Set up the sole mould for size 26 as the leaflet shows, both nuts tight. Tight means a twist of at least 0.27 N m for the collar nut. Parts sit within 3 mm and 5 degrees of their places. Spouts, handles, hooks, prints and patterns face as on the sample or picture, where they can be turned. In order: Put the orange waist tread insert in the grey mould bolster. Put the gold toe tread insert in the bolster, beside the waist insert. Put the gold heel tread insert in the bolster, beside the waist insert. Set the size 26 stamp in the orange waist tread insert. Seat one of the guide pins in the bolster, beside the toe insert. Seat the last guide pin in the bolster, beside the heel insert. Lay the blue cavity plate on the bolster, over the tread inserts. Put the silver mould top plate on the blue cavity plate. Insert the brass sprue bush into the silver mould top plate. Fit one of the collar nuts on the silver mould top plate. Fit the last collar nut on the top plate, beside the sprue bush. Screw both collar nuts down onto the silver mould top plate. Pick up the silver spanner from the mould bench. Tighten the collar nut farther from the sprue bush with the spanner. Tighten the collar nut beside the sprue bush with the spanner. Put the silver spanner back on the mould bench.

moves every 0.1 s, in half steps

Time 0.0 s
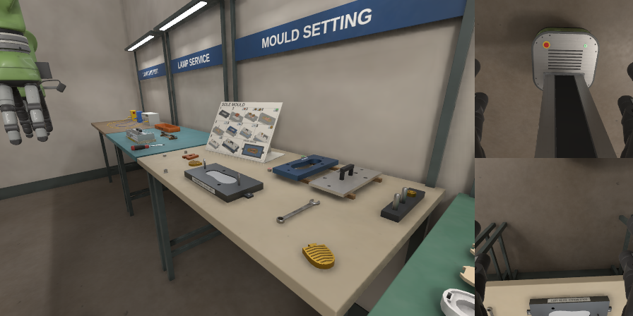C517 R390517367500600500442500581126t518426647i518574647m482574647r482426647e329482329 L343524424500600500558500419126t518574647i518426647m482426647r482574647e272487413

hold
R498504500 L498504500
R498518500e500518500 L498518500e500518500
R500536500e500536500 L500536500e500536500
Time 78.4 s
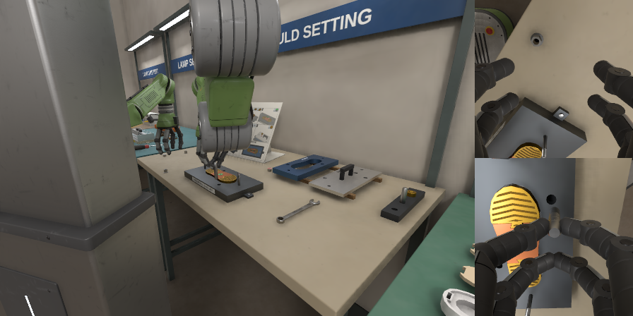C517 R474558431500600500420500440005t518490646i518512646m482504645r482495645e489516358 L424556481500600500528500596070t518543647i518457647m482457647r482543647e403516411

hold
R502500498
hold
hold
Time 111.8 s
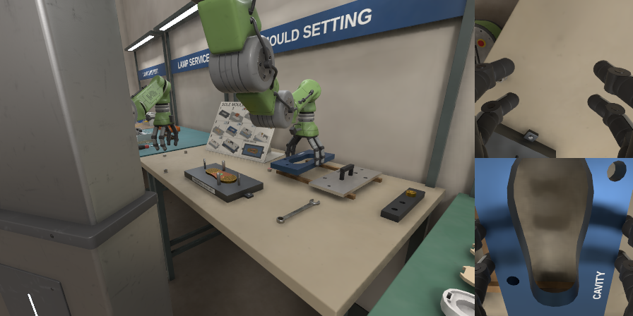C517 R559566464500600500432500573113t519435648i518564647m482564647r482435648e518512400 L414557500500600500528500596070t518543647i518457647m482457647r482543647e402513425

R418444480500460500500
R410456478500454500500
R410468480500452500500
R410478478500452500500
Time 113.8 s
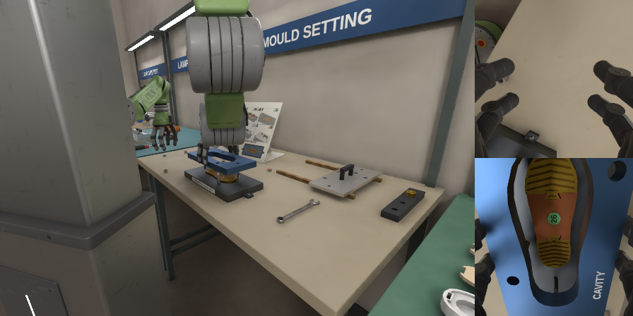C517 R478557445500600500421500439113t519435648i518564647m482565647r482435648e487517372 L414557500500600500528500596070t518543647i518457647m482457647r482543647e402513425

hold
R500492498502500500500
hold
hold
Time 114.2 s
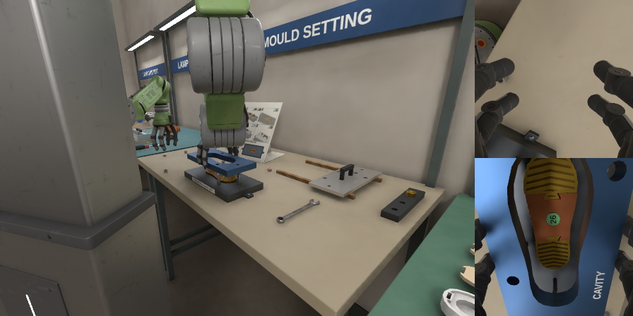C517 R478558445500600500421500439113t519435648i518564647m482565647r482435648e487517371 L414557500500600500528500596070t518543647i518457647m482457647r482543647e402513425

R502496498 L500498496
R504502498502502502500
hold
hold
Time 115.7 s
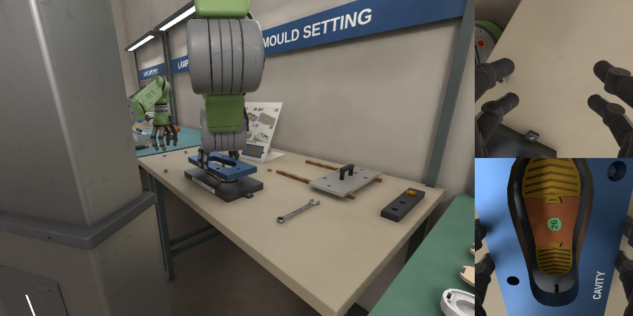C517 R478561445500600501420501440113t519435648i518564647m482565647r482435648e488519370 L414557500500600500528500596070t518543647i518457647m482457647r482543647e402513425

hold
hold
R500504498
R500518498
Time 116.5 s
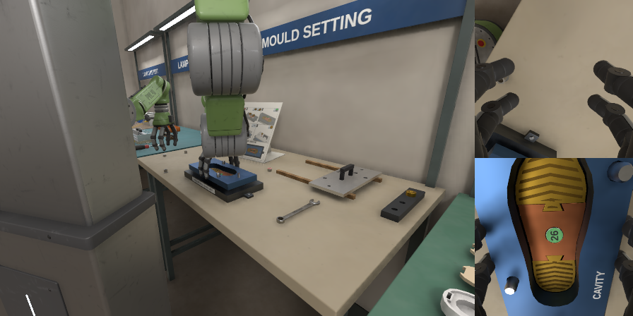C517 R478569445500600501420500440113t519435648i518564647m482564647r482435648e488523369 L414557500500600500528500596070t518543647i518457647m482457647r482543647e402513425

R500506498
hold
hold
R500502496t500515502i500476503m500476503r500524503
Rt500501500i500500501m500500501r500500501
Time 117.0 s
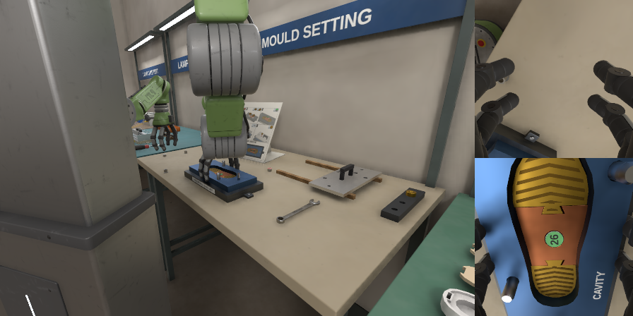C517 R478571445500600501420500440115t519434647i518565647m482565647r482435648e488523369 L414556500500600500528500596070t518543647i518457647m482457647r482543647e402513425

Rt500499500i500501500m500501500r500499500
Rt500499500i500501500m500501500r500499500
Rt500499500i500501500m500501500r500499500
Rt500498501i500502501m500502501r500499501
Rt500494500i500506500m500506500r500495500
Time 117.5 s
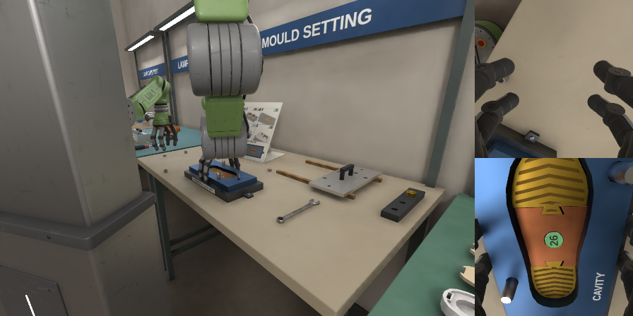C517 R478571445500600501420500440121t519431647i518568647m482568647r482431647e488523369 L414557500500600500528500596070t518543647i518457647m482457647r482543647e402513425

hold
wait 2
Ri500501500m500501500r500499500
hold
hold
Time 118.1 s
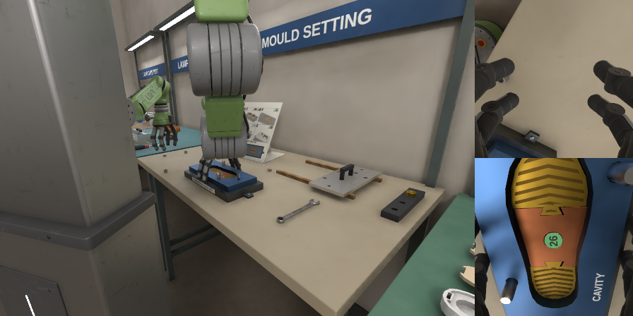C517 R478571445500600501420501440126t519425647i518574647m482574647r482426647e488523369 L414557500500600500528500596070t518543647i518457647m482457647r482543647e402513425

R500476498t500506500i500494500m500494500r500506500
R504452498t500512500i500489500m500488500r500511500
R516430499500506500500t500511499i500490499r500510499
R536426497500514500500t500509499i500491499m500491499r500509499
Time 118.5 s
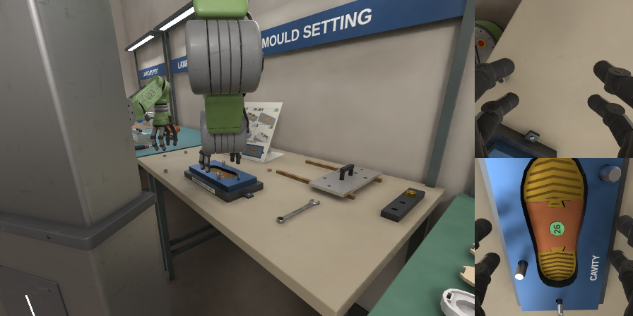C517 R480561445500600501418501442109t519438647i518563647m482563647r482437647e488520370 L414557500500600500528500596070t518543647i518457647m482457647r482543647e402513425

R573444505500530500500t500506499i500490499m500490499r500510499e511466513 Le500502502
R608470516498542500500t500505500i500489500m500490500r500511500e518472522 Le500504502
R627488528498548500500t500505500i500488500m500489500r500512500
R632496534500548500500t500507500i500488500m500488500r500512500
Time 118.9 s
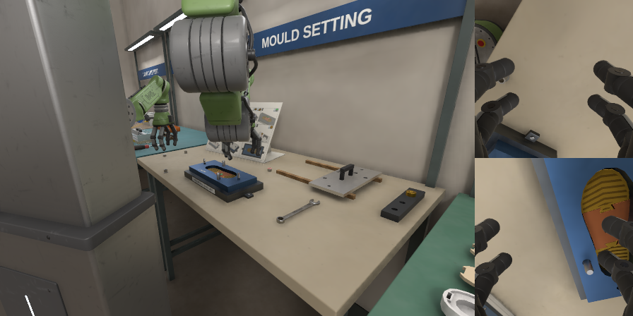C517 R502555449499600501405499468088t519445646i518549647m482550647r482451647e491515374 L414556500500600500528500596070t518543647i518457647m482457647r482543647e402513426

R635498521500548498500t500508500i500488500m500489500r500512500
R635498499500548498500t500508500i500488500m500488500r500512500
R634498477500550498500t500508500i500488500m500488500r500512500
R633498463500552498500t500509500i500488500m500488500r500512500
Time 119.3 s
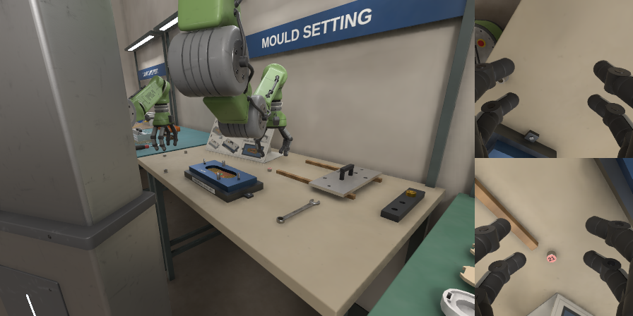C517 R530555448499600501400499503063t519455646i518535647m482535647r482465647e499514380 L414557500500600500528500596070t518543647i518457647m482457647r482543647e402514426

R630500454500556498500t500509500i500488500m500488500r500512500
R628500448500558498500t500511500i500494500m500489500r500506500
R628500450500558498500t500512500i500495500m500494500r500505500
R628498456500560498500t500512500i500496500m500496500r500504500
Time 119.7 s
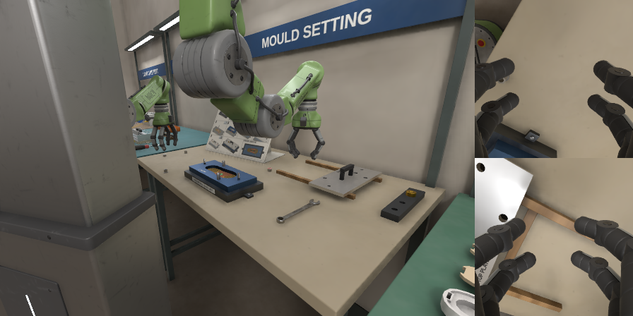C517 R556555438499600501410499543040t519469646i518526647m482524647r482474647e508514380 L414556499500600500528500596070t518543647i518457647m482457647r482543647e402513426

R630498468500558498500t500502500i500496499m500495499r500504499
R627500478500554498500t500509498i500482495m500483495r500518495
R611502486498546498500t500504500i500499500m500501500r500501500
R593504489500538498500t500508499i500492498m500493498r500508498
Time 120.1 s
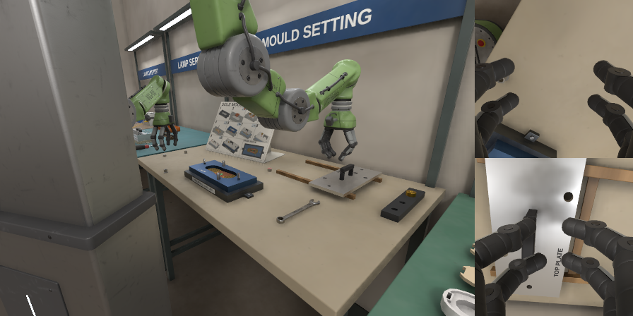C517 R581555434499600500431500572023t519477646i518517645m482517645r482483645e522511385 L414556500500600500528500596070t518543647i518457647m482457647r482543647e402514426

R568508494500528498500t500500501i500508502m500508502r500492502
R544512496500520498500
R520508498
R506502497
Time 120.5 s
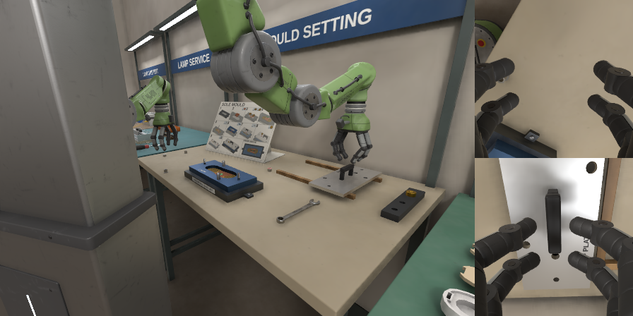C517 R589557433499600500440500580029t519477646i518522646m482522646r482478646e530510387 L414556499500600500528500596070t518543647i518457647m482457647r482543647e402514425

R498498498502500498500
hold
hold
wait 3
R496498500
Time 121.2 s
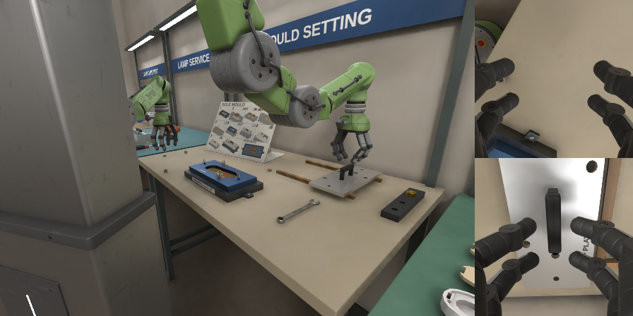C517 R589557433500600500440500580030t519477646i518523646m482522646r482477646e529510387 L414556500500600500528500596070t518543647i518457647m482457647r482543647e402513426

hold
hold
hold
R498514498e502514502
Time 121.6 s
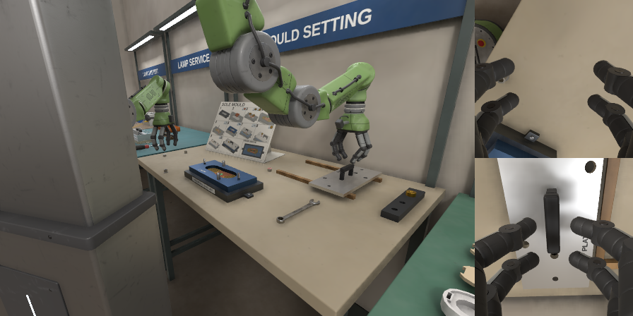C517 R589557433500600500440500580030t519477646i518523646m482522646r482477646e529510387 L414556499500600500528500596070t518543647i518457647m482457647r482543647e402513426

R498532496
R498538496498500500500
R500528500
R498518498
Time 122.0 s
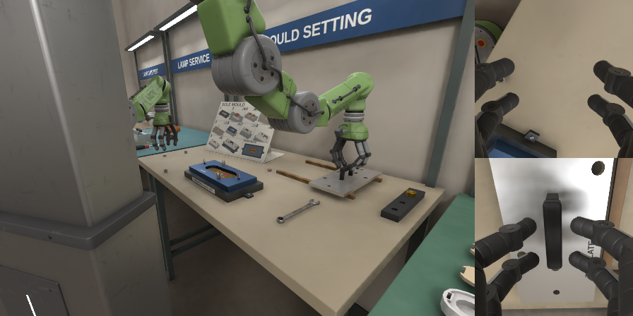C517 R589565433500600499440500580030t519477646i518523646m482522646r482477646e529513387 L414556500500600500528500596070t518543647i518457647m482457647r482543647e402514426

R498506498
hold
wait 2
Rt500503500i500498500m500498500r500502500
Rt500505500i500496500m500496500r500504500
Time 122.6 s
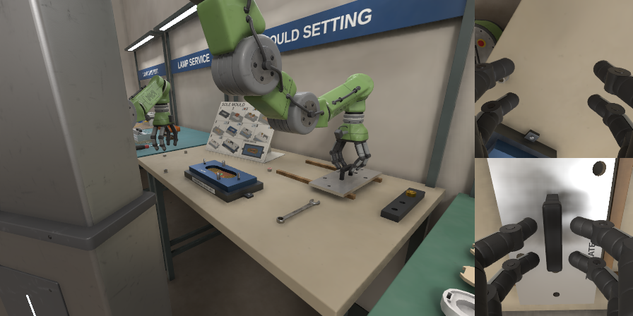C517 R589565433500600499440500580027t519479646i518522646m482522646r482478646e529514387 L414556499500600500528500596070t518543647i518457647m482457647r482543647e402514426

Rm500495500r500504500
Rt500505500i500496500m500495500r500504500
Rt500505500i500496500m500495500r500504500
Rt500505500i500496500m500495500r500504500
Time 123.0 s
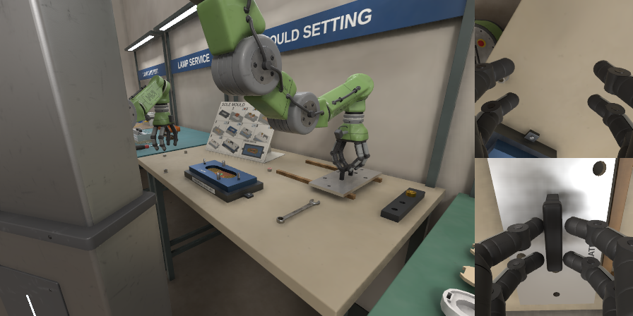C517 R589565433500600499440500580016t519485647i518517646m482516647r482483646e529514387 L414556499500600500528500596070t518543647i518457647m482457647r482543647e402514426

Rt500502500i500496500m500495500r500504500
Rt500499500i500496500m500501500r500504500
Ri500496500r500504500
Rt500506498i500494498m500492497r500506498
Rt500516493i500480490m500477490r500520490
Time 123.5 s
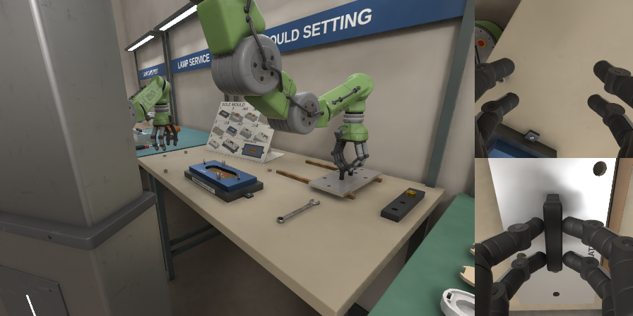C517 R589565433500600499440500580013t519485647i518515647m482515647r482486647e529514387 L414556499500600500528500596070t518543647i518457647m482457647r482543647e402514426

Rt500525487i500468481m500465481r500532481
Rt500526485i500465478m500463477r500535478
Rt500526486m500464478
hold
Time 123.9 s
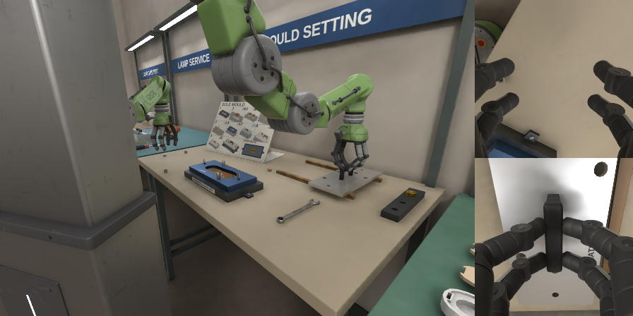C517 R589565433500600499440500580009t519488646i518513645m482513646r482487645e529514386 L414556500500600500528500596070t518543647i518457647m482457647r482543647e402514426

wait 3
R498494498
hold
hold
R498478498 L485496511
R492460501500498500500 L472494527
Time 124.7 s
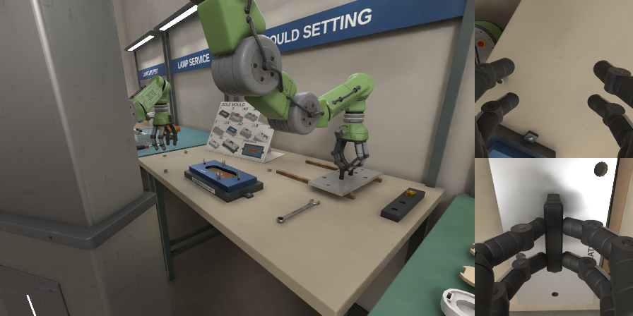C517 R589564433500600499440500580009t519488646i518513646m482513646r482487646e528514386 L413556501500600500528500596070t518543647i518457647m482457647r482543647e402514426

R472446507502490498500 L458492542
R445440513502480498500 L448490549
R416448520500470500500 L445490551
R398460526500462500500 L450494547
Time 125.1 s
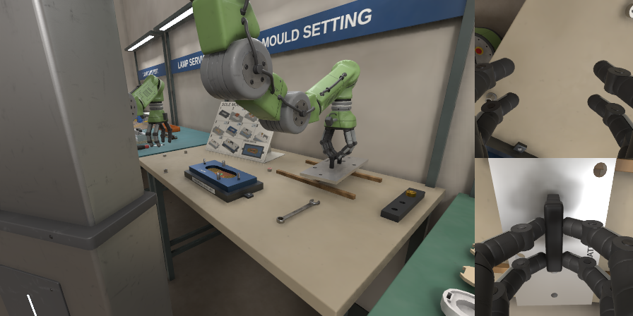C517 R577555436501600500428500569009t519488646i518513646m482513646r482487645e523513386 L403555512500600500528500596070t518543647i518457647m482457647r482543647e399510435

R388474527498460502500 L463504536500500500500
R388478529500458502500e445494491 L474510523e496494518
R386482529500458502500e445488489 L489508509e497502510
R386484529500458500500
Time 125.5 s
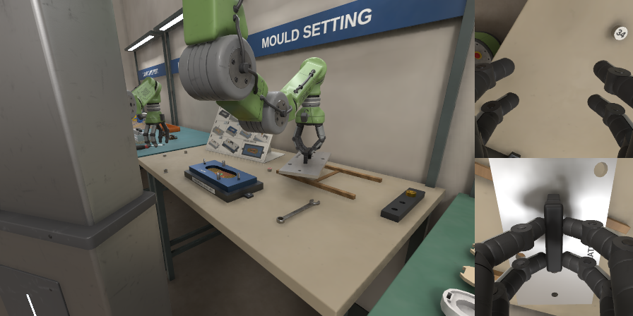C517 R554552442501600500411501545009t519488646i518513646m482513646r482487645e511513384 L399557516500600499528501596070t518543647i518457647m482457647r482543647e397508440

R386482527500458500500
R388482527500458502500 L498498496
R388482527500458502500
R386484529500458502500
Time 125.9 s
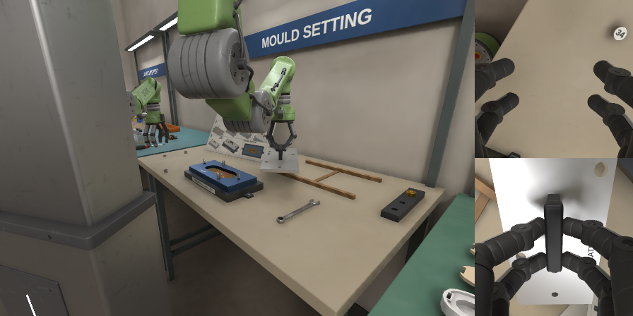C517 R531549449501600500401501517009t519488646i518513646m482513646r482487645e502512382 L399556516500600500528500596070t518543647i518457647m482457647r482543647e397508440

R388482529500458502500
R388482527500458502500
R388482527500458500500
R388484527500458500500
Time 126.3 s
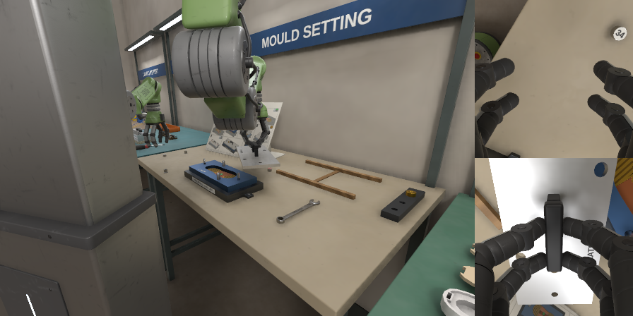C517 R508547455501600499401501487009t519488646i518513646m482513646r482487645e495510383 L399556516500600500528500596070t518543647i518457647m482457647r482543647e397508440

R390482526500458502500
R390482526500458502500
R390482526502458502500
R390486526502460502500
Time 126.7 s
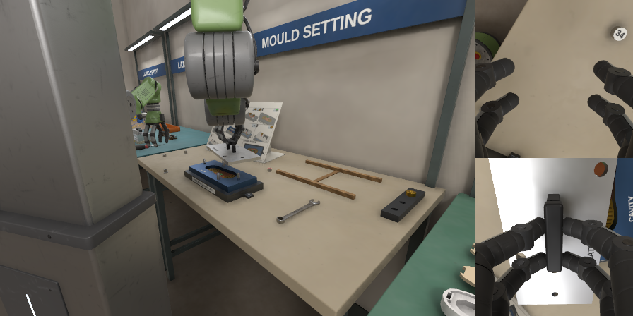C517 R485545461501600500409501458009t519488646i518513646m482513646r482487645e489508387 L399556516500600500528500596070t518543647i518457647m482457647r482543647e397508440

R402494521500464502500
R417502518500468502500
R445514511500478502500
R471520507502488502500
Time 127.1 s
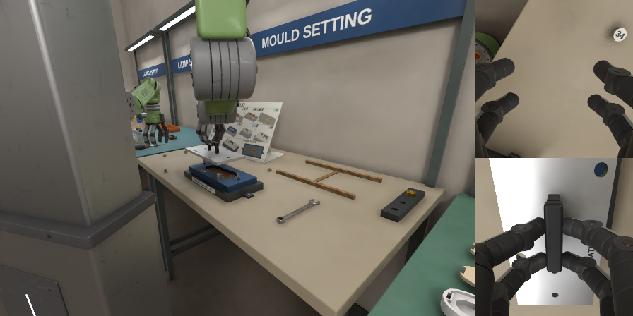C517 R470548465501600499420500441009t519488646i518513646m482513646r482487645e483508392 L399557517500600500528500596070t518543647i518457647m482457647r482543647e397508440

R492514501
hold
hold
R502492498
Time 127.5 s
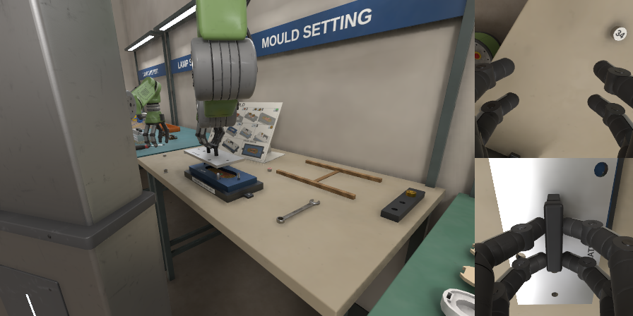C517 R469549465500600500420500440009t519488646i518513646m482513646r482487645e483510392 L399556516500600500528500596070t518543647i518457647m482457647r482543647e397508440

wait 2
R502494498
R504496496 L502496496
hold
Ri500466480m500464477r500534480
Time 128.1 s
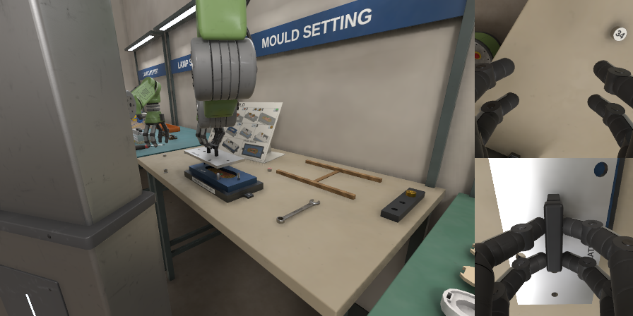C517 R469550465500600500420500440009t519488646i518513646m482513646r482487645e483510392 L399556516500600500528500596070t518543647i518457647m482457647r482543647e397508440

hold
hold
R506494483
R515494466
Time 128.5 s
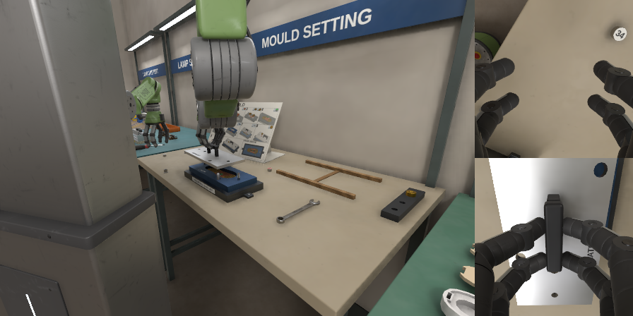C517 R470550463500600500420500440009t519488646i518513646m482513646r482487646e483510391 L399556517500600500528500596070t518543647i518457647m482457647r482543647e397508440

R523496448500498500500e512498457 Le500500504
R528496437e515492444 Le500502504
R528496433498498500500e514490438 Le500502504
R526496435498498500500e513494445 Le500502504
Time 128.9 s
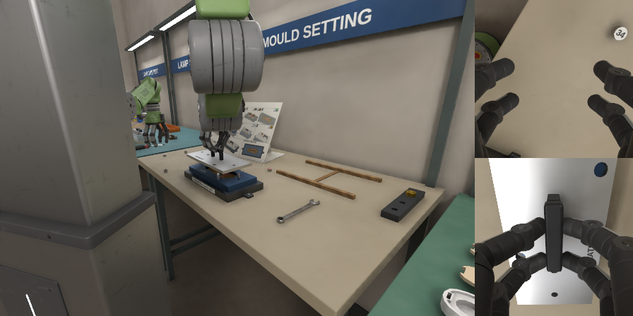C517 R475550451500600500421500439009t519488646i518513646m482513646r482487646e486510379 L399556516500600500528500596070t518543647i518457647m482457647r482543647e397508440

R521500448498498500500e510500459
R515502464e508504473
R508500481e503500488
Re502496500
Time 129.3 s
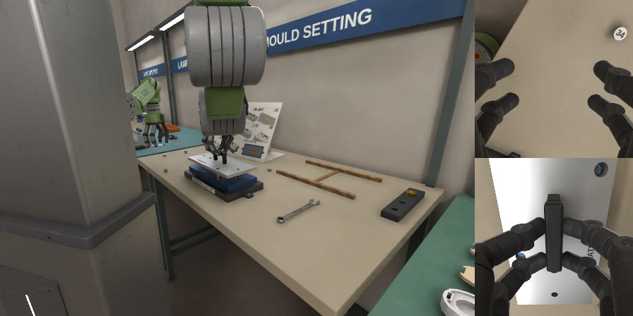C517 R478551445500600500421500438009t519488646i518513646m482513646r482487646e487511372 L399556516500600500528500596070t518543647i518457647m482457647r482543647e397509441

R500494498
hold
hold
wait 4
R500506496 Le500508504
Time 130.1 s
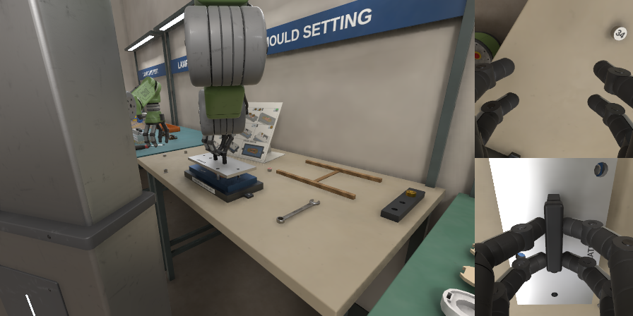C517 R478551445500600499421500438009t519488646i518513646m482513646r482487646e487511372 L399556516500600500528500596070t518543647i518457647m482457647r482543647e397509441

R500514496
R500512496
hold
hold
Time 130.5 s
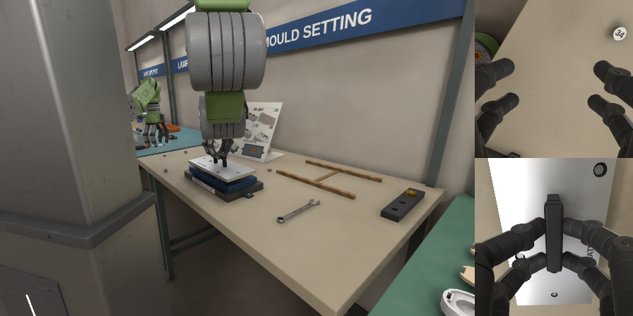C517 R478554445500600499421500438009t519488646i518513646m482513646r482487646e487513371 L399556516500600500528500596070t518543647i518457647m482457647r482543647e397510441

hold
R500502498
R500512498
R500518498
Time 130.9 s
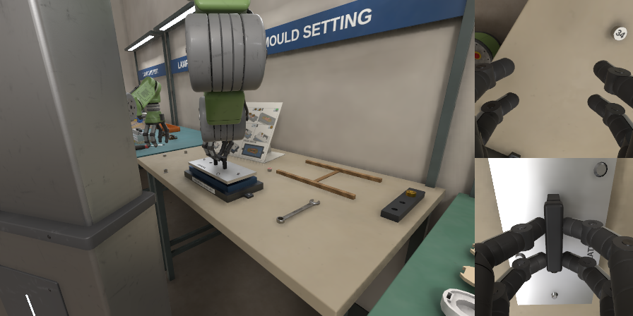C517 R478556445500600499421500438009t519488646i518513646m482513646r482487646e487514371 L399556516500600500528500596070t518543647i518457647m482457647r482543647e397510441

R500514498
R502506496
hold
R500500496
hold
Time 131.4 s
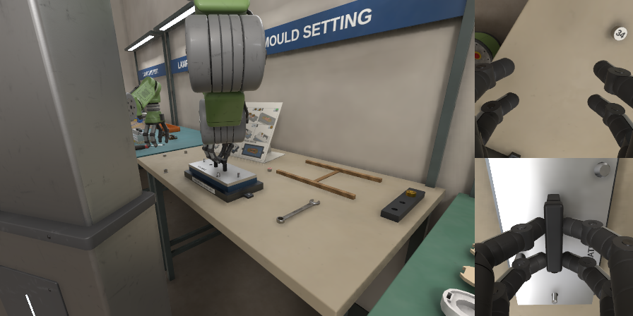C517 R478558445500600500421500438009t519488646i518513646m482513646r482487646e488515371 L399556516500600500528500596070t518543647i518457647m482457647r482543647e397510441

R500504496t499519491i500473486m500471484r500527486
Rt500507498i500490497m500489496r500510497
Rt500499500i500501500m500501500r500499500
Rt500499500i500501500m500501500
Rt500499500i500502500m500502500r500499500
